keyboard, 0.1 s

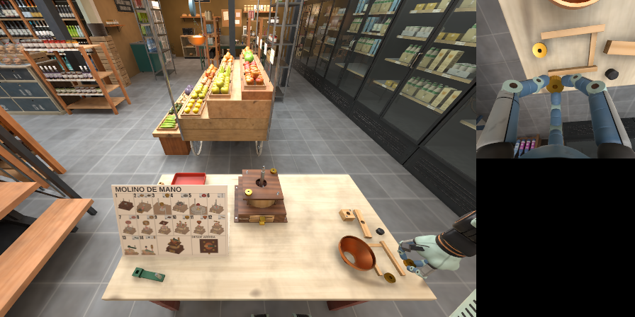R 596 631 172, 1 100 0, 60 -1 80, 22, tips 0 -20 146, 16 10 146, -16 10 145. Base. Head 0 41. Camera 717, 0 66 75, 100 0 0

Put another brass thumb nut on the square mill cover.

> a17 r9 w9 q7 x15 index 1 0 0
